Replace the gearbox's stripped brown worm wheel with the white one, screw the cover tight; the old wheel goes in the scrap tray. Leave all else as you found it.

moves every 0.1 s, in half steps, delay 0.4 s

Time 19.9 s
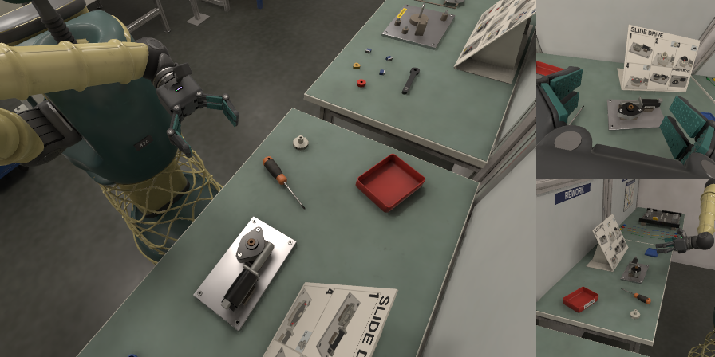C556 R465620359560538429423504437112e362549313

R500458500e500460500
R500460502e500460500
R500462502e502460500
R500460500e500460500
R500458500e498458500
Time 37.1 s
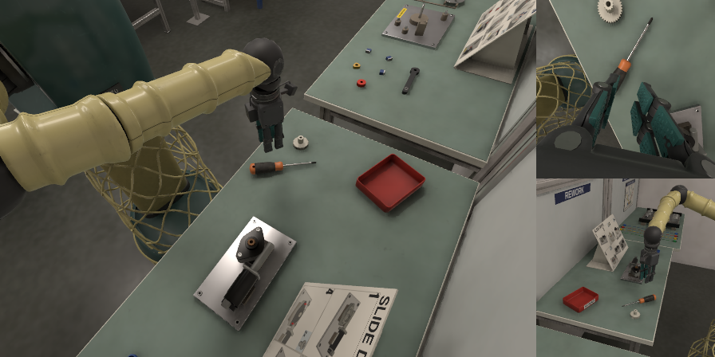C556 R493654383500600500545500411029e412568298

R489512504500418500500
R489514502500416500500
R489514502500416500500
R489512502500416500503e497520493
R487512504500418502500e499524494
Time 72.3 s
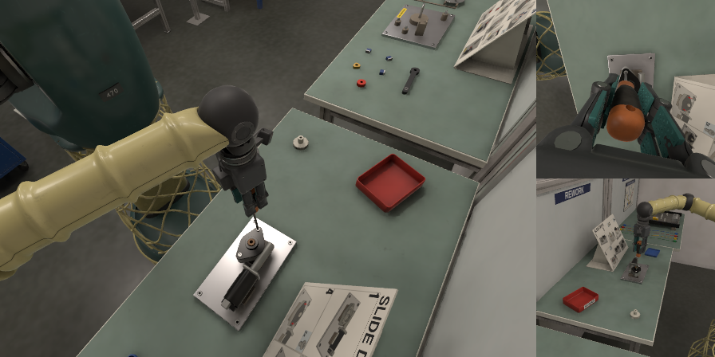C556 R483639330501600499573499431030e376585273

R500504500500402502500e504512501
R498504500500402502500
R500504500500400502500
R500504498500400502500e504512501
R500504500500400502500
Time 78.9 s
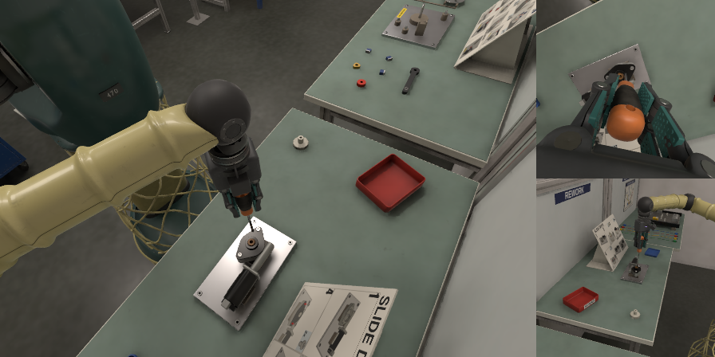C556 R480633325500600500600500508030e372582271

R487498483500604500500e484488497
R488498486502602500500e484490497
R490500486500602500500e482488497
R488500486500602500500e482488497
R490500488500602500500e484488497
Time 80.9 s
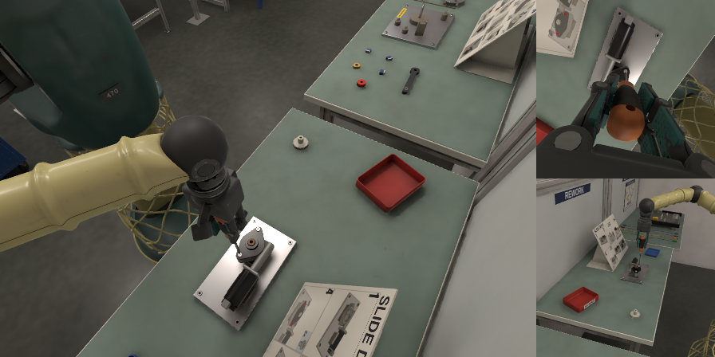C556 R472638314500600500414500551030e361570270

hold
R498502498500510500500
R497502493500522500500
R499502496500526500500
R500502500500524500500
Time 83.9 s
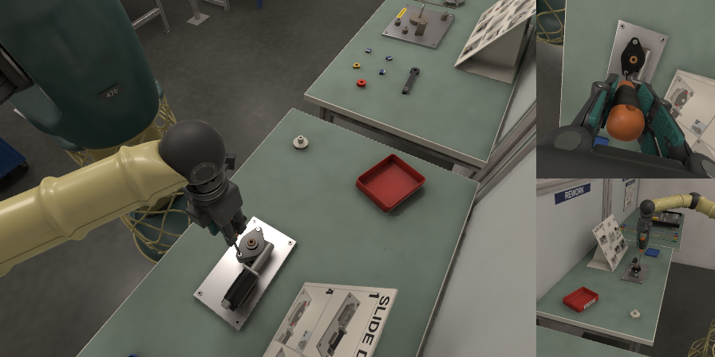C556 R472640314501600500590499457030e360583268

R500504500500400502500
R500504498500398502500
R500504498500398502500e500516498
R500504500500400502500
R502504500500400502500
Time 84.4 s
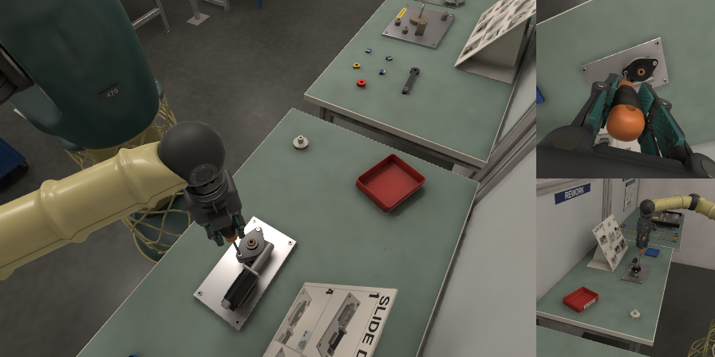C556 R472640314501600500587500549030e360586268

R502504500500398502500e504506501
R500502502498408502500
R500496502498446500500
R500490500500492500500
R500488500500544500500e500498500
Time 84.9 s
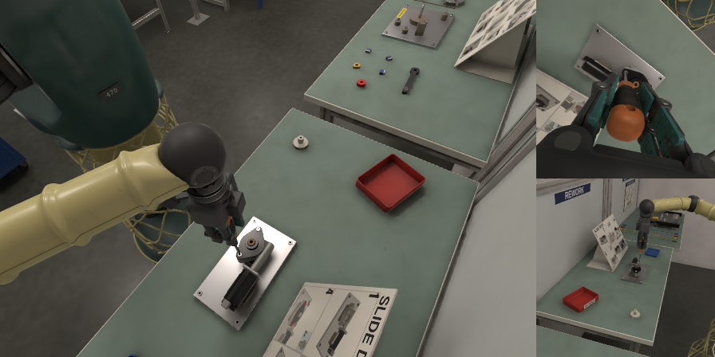C556 R472640313500600501509499600030e361588267

R500494502500582500500e500498500
R500500502500594500500
R500500500500596500500
R498498502500598500500e498494500
R500496502500598500500
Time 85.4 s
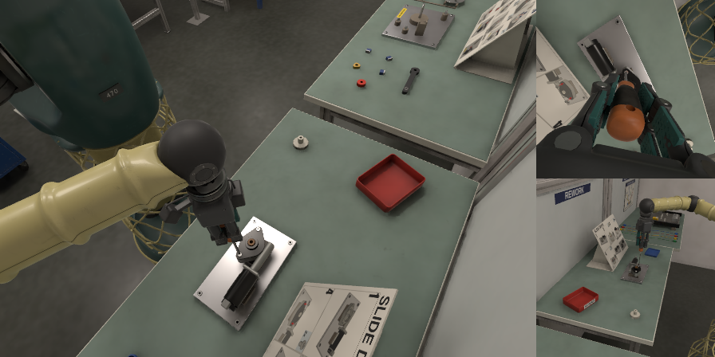C556 R472638313500600500500500600030e361588268

R500500502500598500500
R500500502500598500500
R500498502500598500500e496494499
R500498502500596498500
R500500502500598498500
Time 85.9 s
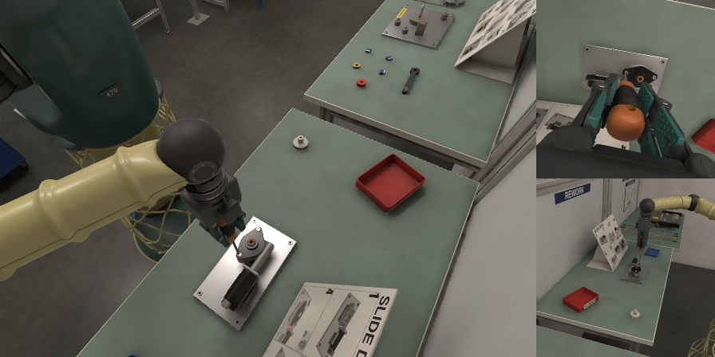C556 R472638313500600500581500559030e361584268

R502498502500598500500e502490502
R502498502500600500500
R502500502500598500500
R500498502500596500500e498494500
R500498502500598500500
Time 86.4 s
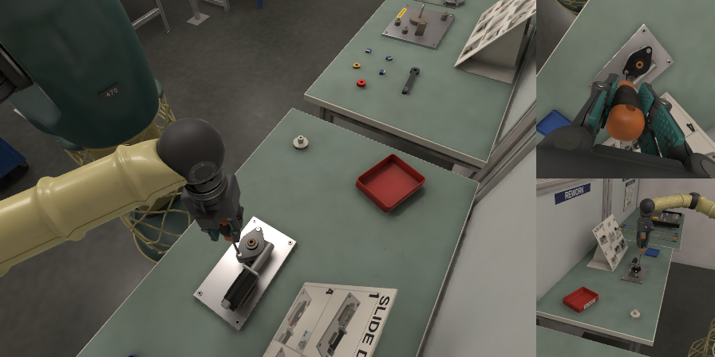C556 R472638314500600500595500469030e360582268

R502500500500600498500
R502500500500600498500
R502498502500598500500e502490502
R500498502500596500500
R502500500500598500500
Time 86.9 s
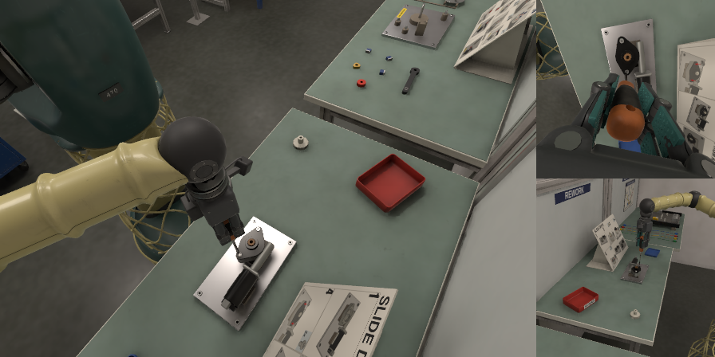C556 R472638314500600500530500405030e360578269

R502498500500598500500e500488502
R500498500500598500500
R500500498500596500500
R500498500500596500500e500488502
R500498502500566500500
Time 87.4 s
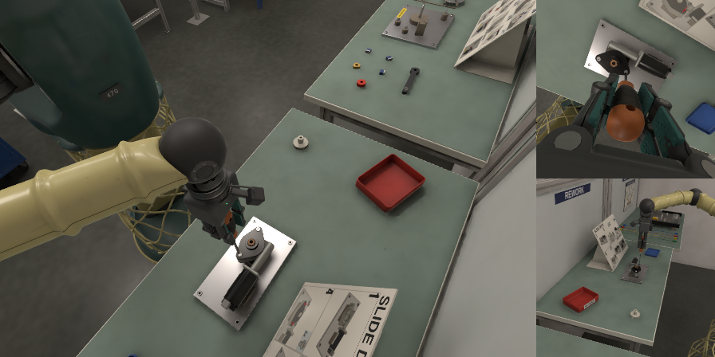C556 R472638314500600500440500420030e361575269

R500500500
R500500500500504500500
hold
hold
R502500500
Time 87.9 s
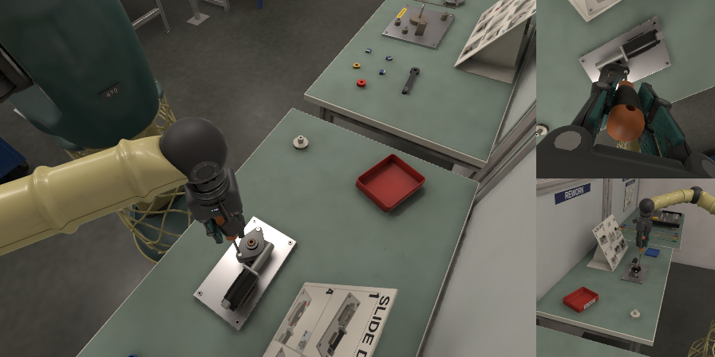C556 R472638314500600500401500483030e361572270

hold
R502506500
R502510500500498500500
R500508502500466500500
R500504502500424500500
R500504502500402500500e499520496
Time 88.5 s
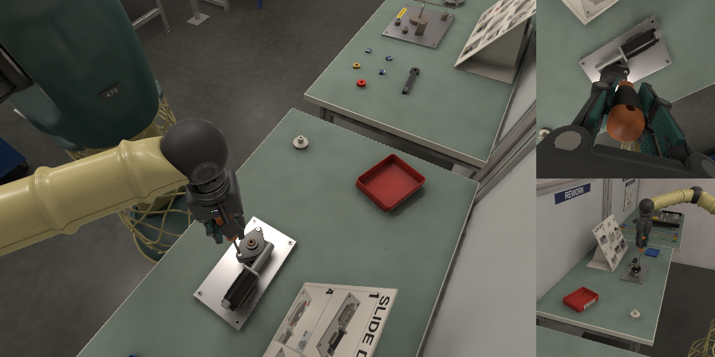C556 R473638314500600500401500484030e361573270

R500504502500398500500
R500504502500398500500
R500504502500396500500e497520495
R500504502500396500500
R498504500502400500500
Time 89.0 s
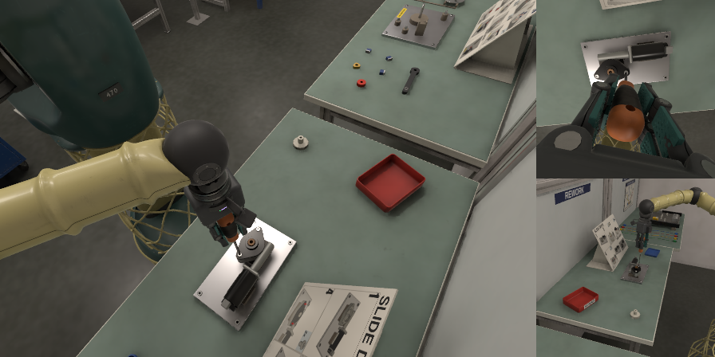C556 R472639314500600500426499432030e361575269

R498504500502400500500e495520495
R498504500500402500500
R500504500500402500500
R500504500500402502500e500514498
R500504500500402502500
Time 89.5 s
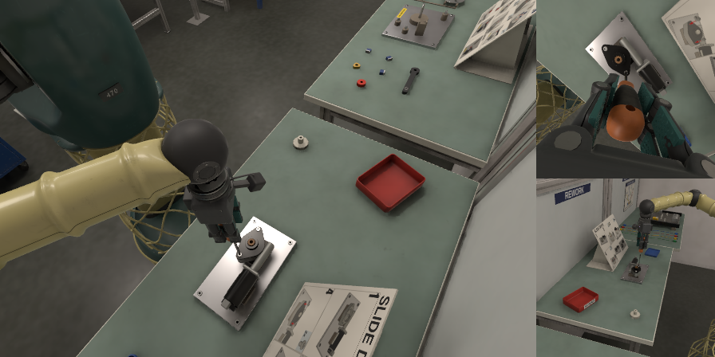C556 R472639314500600500515500401030e361579269

R500504500500400502500
R500504500500402500500e500516498
R500504500500402500500
R500504498500400502500
R500504498500400502500e498514498
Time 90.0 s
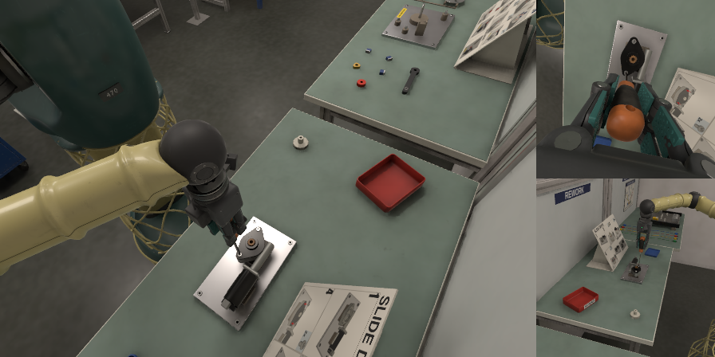C556 R472639314500600500589500454030e360582268

R500504500500402500500
R500504500500402500500
R502504500500402502500e502514498
R502504500500400502500
R502504500500400502500
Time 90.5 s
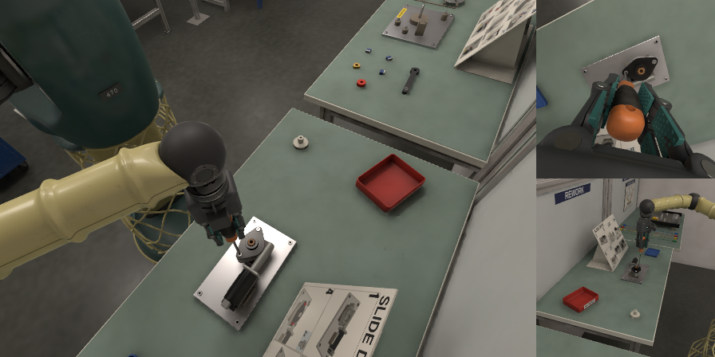C556 R472639314500600500589500545030e360585268

R500504500500402500500e504512501
R500504500500406500500
R502498500500436500500
R502490500
R500488500498528500500
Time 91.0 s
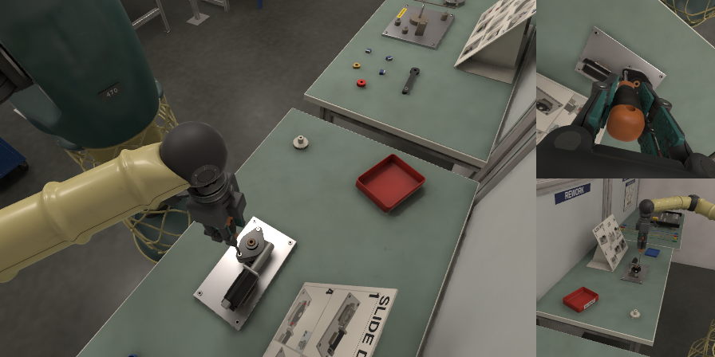C556 R472639313500600500515500599030e361587268

R498492502498574500500e498496500
R498498502500594500500
R500500500502598500500
R500498502500598500500
R499498504500598500500e496492499
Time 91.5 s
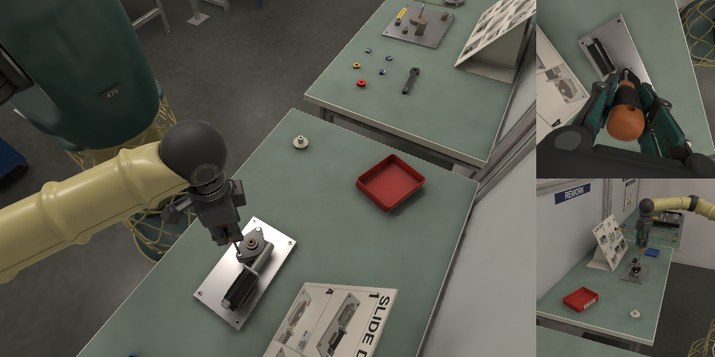C556 R472638313500600500496500600030e361587268

R499500504500598500500
R500500500500598500500e496494499
R500498500500598498500
R500498502500598498500
R499498504500598500500e502488502
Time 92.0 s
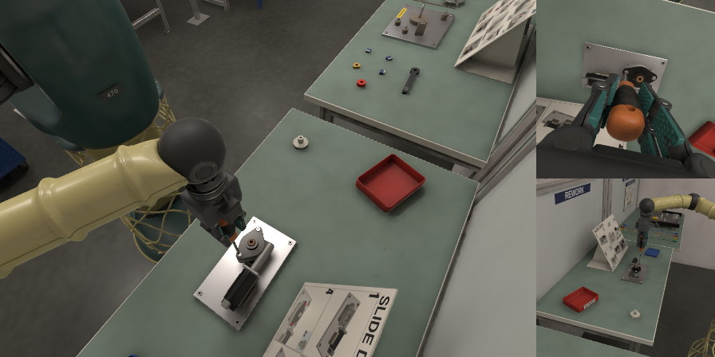C556 R472638314500600500578500562030e361584268

R499500504500598500500
R502500502500596500500e498494500
R502498500500596500500
R502498500500598500500
R502498502500598498500e500490502
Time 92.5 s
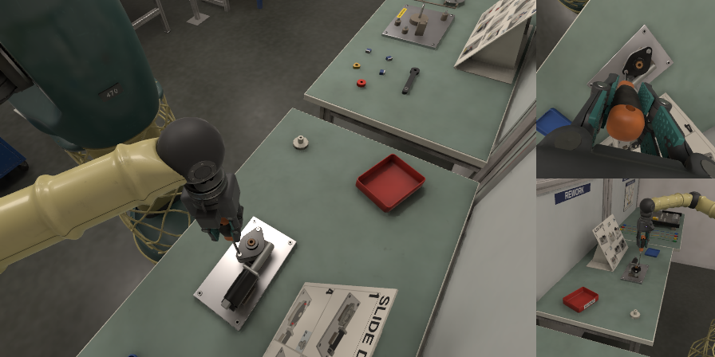C556 R472638314500600500596500472030e360580268

R501498504500598498500
R500500502500598500500
R500500500500598500500e502488502
R502498500500596500500
R502498500500598498500
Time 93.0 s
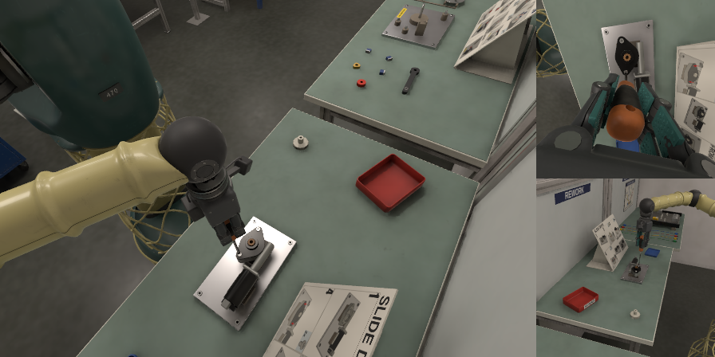C556 R472638314500600500534500406030e360578269

R502498500500598498500e498490502
R500500500500600500500
R500500498500598500500
R502498500500600500500e501482504
R500498502500574500500
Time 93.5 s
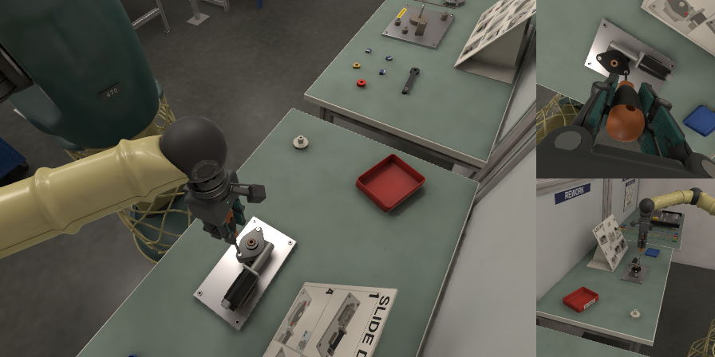C556 R472638314500600500443500418030e360574269

R500498500500532500500
R500498500500508500500
hold
hold
R500504500
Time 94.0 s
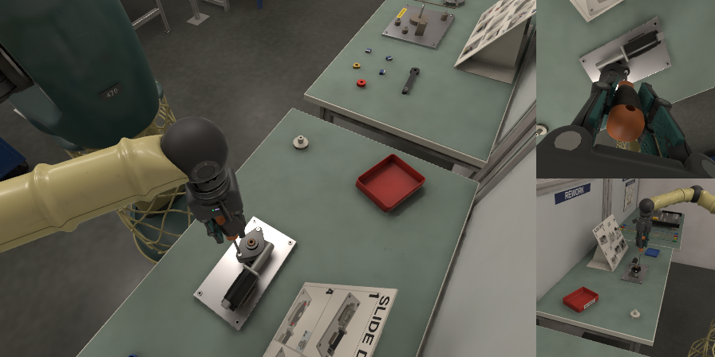C556 R473638314500600500401500485030e361570270

R500512500
R500512500500474500500
R500506502500430500500e501518496
R500504502500404500500
R500504502500400500500
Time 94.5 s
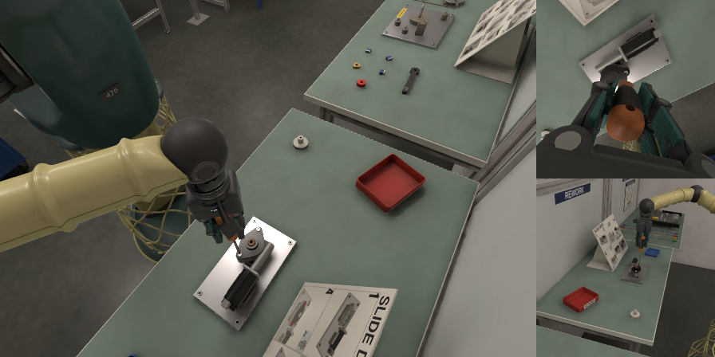C556 R472639314500600500401500486030e361571270

R500504502500400500500e499520496
R500504502500400500500
R500504500502400500500
R500504500502402500500e497522495
R498504502500400500500
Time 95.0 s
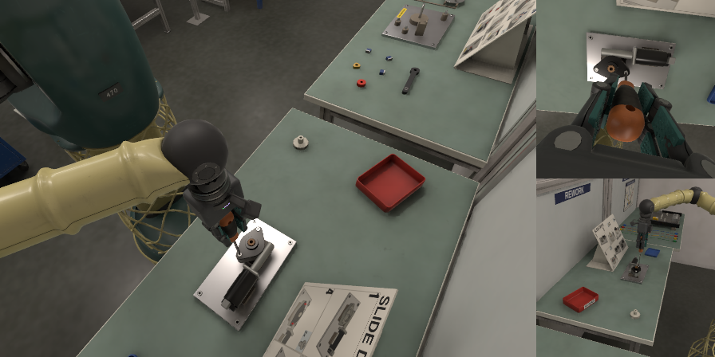C556 R472639314500600499443500418030e361574269

R498504502500400500500
R500504500500400502500e502514498
R500504500500402502500
R498504500500400500500
R498504500500400500500e500516498
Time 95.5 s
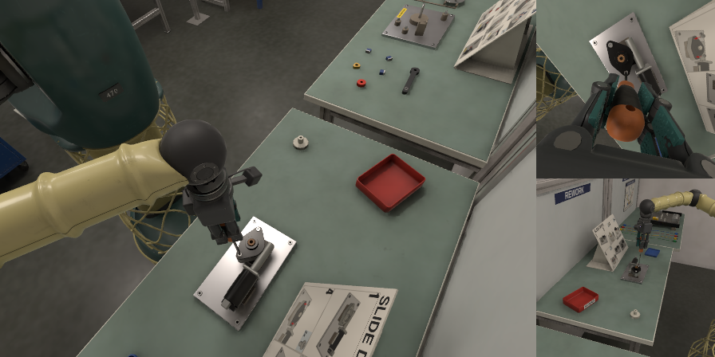C556 R472639314501600500534500406030e360578269

R500504500500400502500
R500504500500400502500
R500504500500400502500e502514498
R500504500500402502500
R500504498500400502500
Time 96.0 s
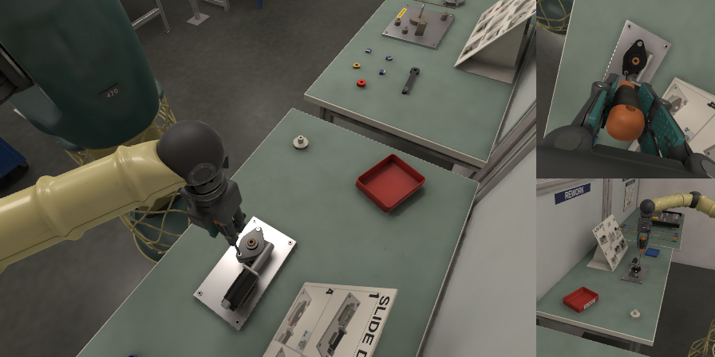C556 R472639314501600500596499472030e360581268

R500504498500400502500e502516498
R500504500500400502500
R500504500498400502500
R502504500498400502500e506510501
R502504500500400502500
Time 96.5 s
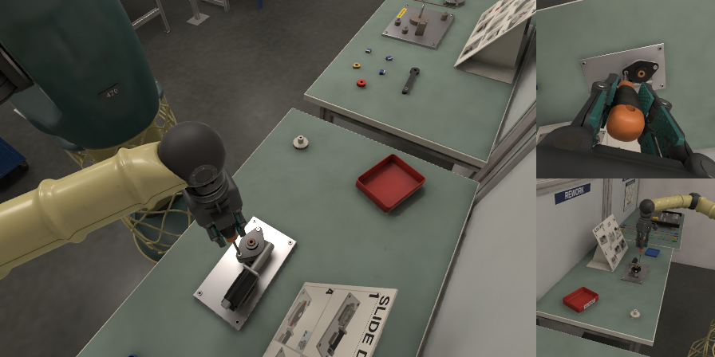C556 R472639313500600500579499562030e360584268

R502504498500402502500
R500500500500420500500e500510498
R500492502498458500500
R500488500498506500500
R500494502500556500500
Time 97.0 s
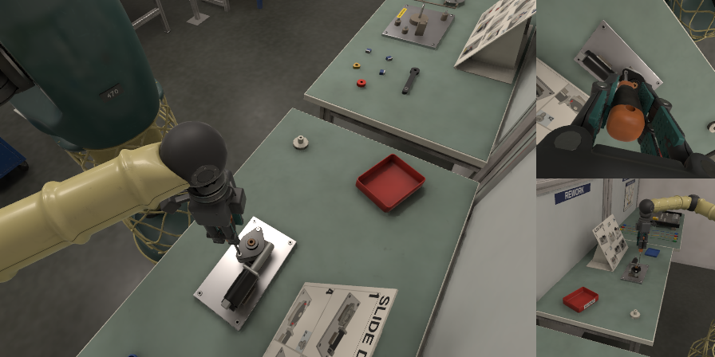C556 R472639313500600501496499600030e361586268

R500498502500588500500
R500498502500598500500e502490502
R498498502500598500500
R498500502500598500500e496496499
R500496502500596498500
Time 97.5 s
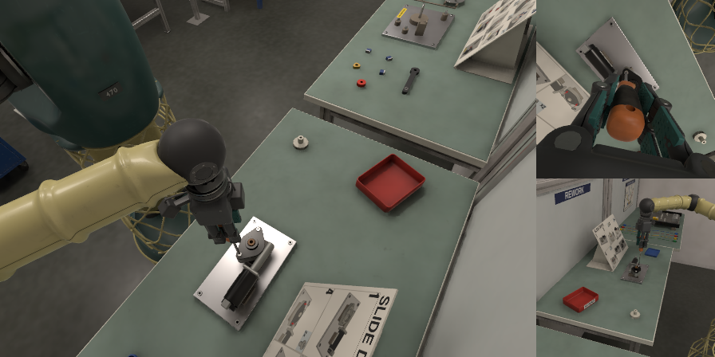C556 R472638313500600500517500599030e361585268

R500498502500596500500
R500498502502598500500e502490502
R500500502502598498500
R500500502500598498500e496494499
R500498502500598500500
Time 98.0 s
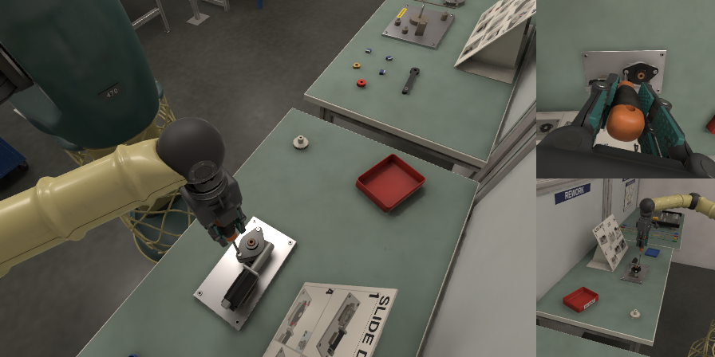C556 R472638313500600499590500544030e360582268

R502500502500598500500
R502500502500598500500e500490502
R502498502500598500500
R502498502500598500500
R502498502500596500500e502488502
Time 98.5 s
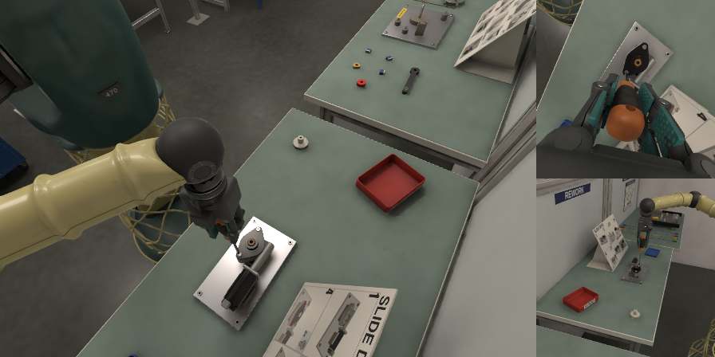C556 R472638314500600500588500453030e360579268

R502498502500598500500
R502500500500598500500
R500498500500596498500e500490502
R500500500500598498500
R502500500500600500500
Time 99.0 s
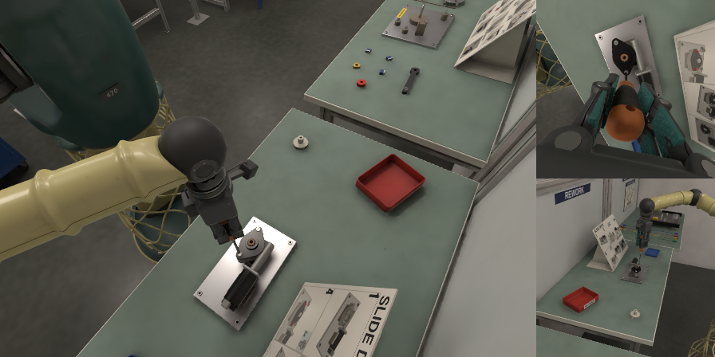C556 R472638314500600500513500401030e361576269

R502498500500602500500e503484505
R502498500500602500500
R500500500500602500500e501484504
R500498500500584500500
R500498500500544500500
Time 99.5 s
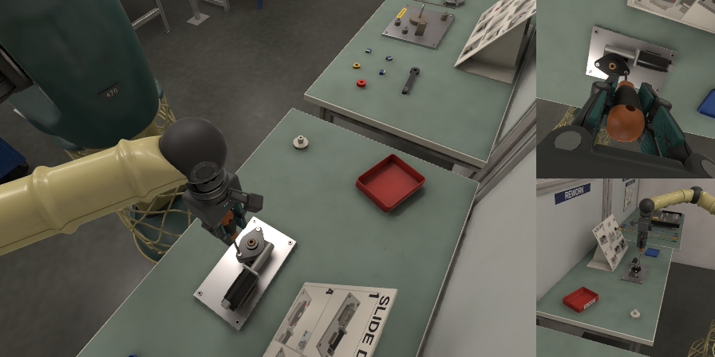C556 R473638314500600500426500432030e361572270

R500498500500512500500
R500498500500502500500
hold
hold
R500508502
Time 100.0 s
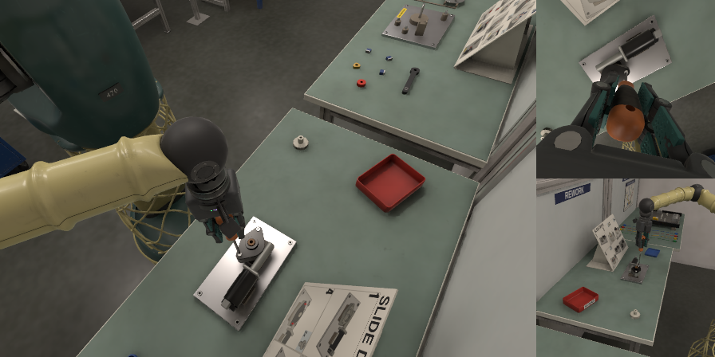C556 R473638314500600500401500486030e361569271

R500514502500494500500
R500510502500456500500e501518496
R500504502500416500500e503520496
R500504502500400500500
R500504502500396500500e499520496
R500504502500396500500
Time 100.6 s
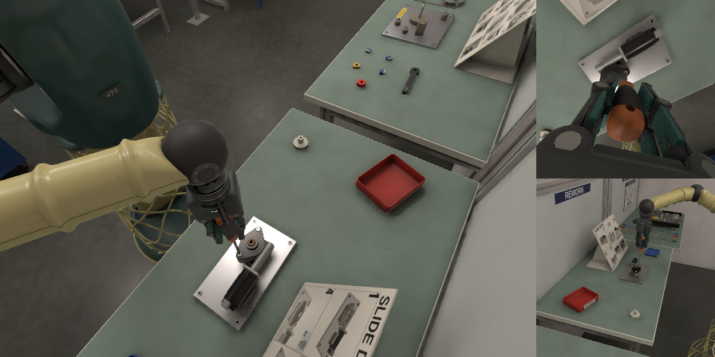C556 R472639314500600500402500479030e361570270

R500504500502400500500
R498504500502402500500e497520495
R498504502500402500500
R498504502500400500500
R500504500500400500500e499520496
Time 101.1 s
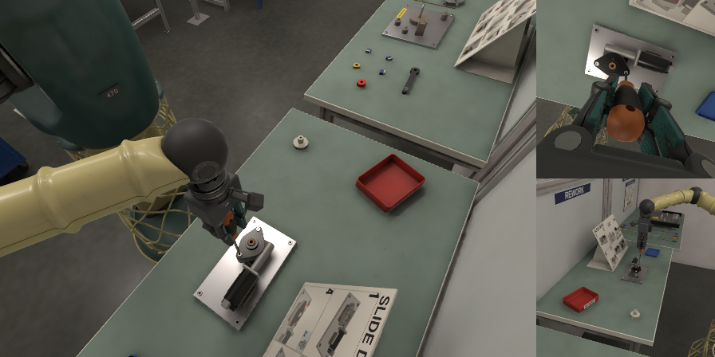C556 R472639314500600499460499408030e361574270

R500504500500400502500
R500504500500400502500
R498504500500400502500e500516498
R498504500500400500500
R500504498502400502500
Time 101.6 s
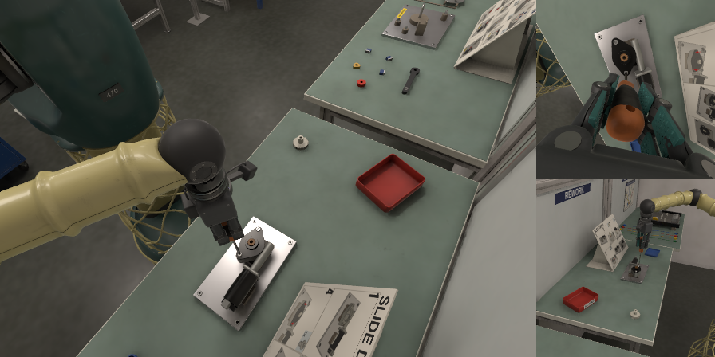C556 R472639314500600499550499413030e360578269

R500504498502400502500e504516499
R500504500500402502500
R500504500500402502500
R500504500500400502500e502514498
R500504500500400502500
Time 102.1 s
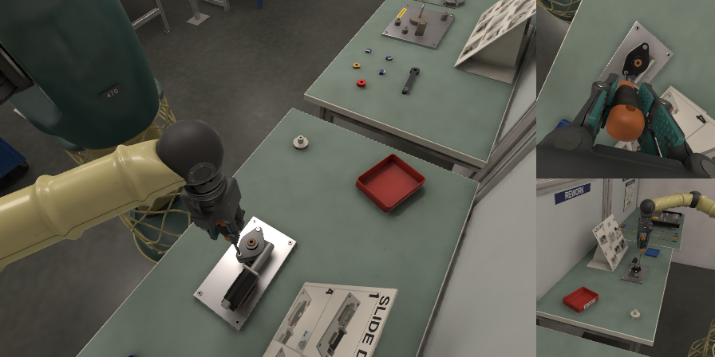C556 R472639314501600500600499491030e360581268

R500504500500400502500
R500504500500400502500e502516498
R502504500500400502500
R502504498500402502500
R502504500500406502500
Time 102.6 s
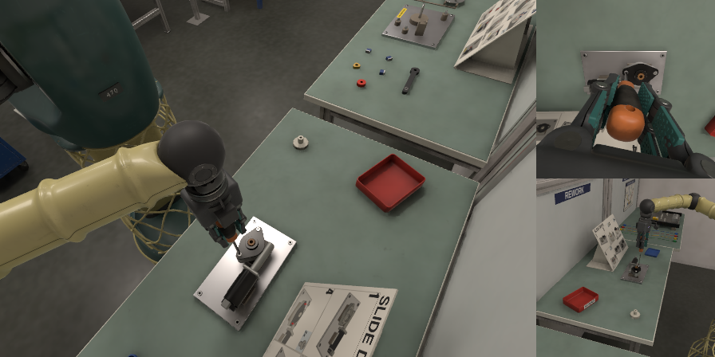C556 R472639313501600500566500575030e360584268

R500498500498438500500e502508500
R500490500498482500500
R500488500500534500500
R500492502500576500500
R499498504500592500500e498494500
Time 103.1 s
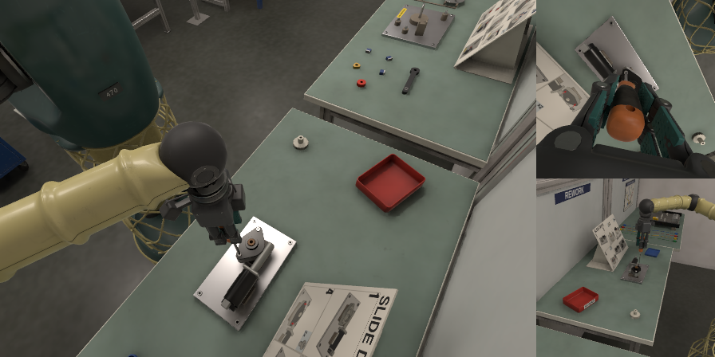C556 R472639313500600500483500598030e361586268

R498500502500596500500
R498500500500596500500
R498500502500596500500
R499498504500598500500e502490502
R499498504500598500500
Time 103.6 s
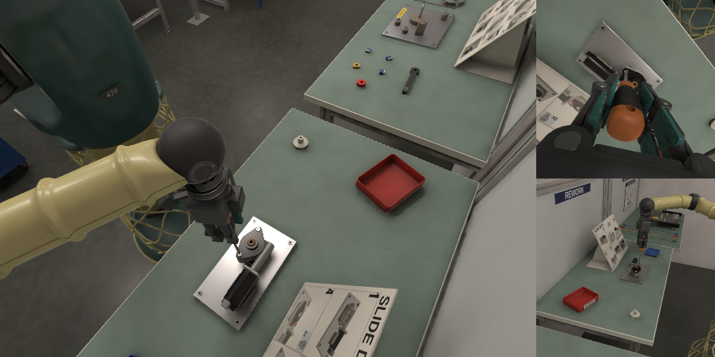C556 R472637313500600500535500594030e360584268

R500500502500588500500e496494499
R500498500500550498500
hold
R502498500500502500500
hold
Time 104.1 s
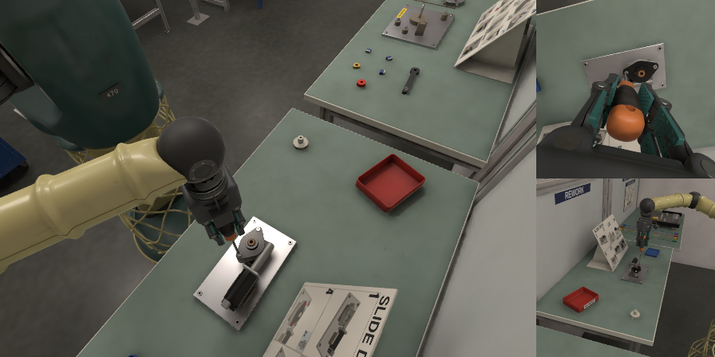C556 R471638314500600500596500527030e360581268

R500502502
R500508502
R502512500500492500500
R502508498500454500500
R502506498500416502500e502514498
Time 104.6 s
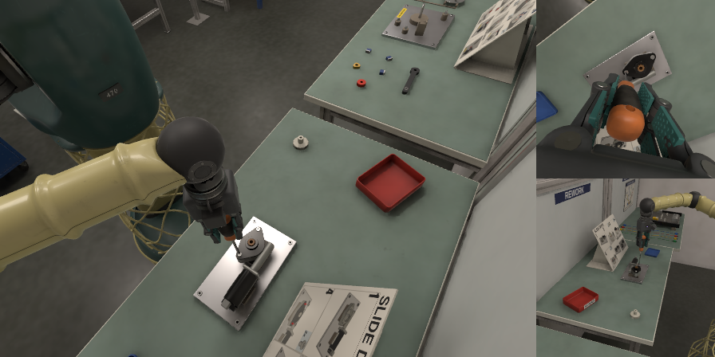C556 R472638314500600500599500514030e360581268

R502506500500402502500
R500506500500398500500
R500506500500396500500e498516498
R502506500500410500500
R502504500500446500500
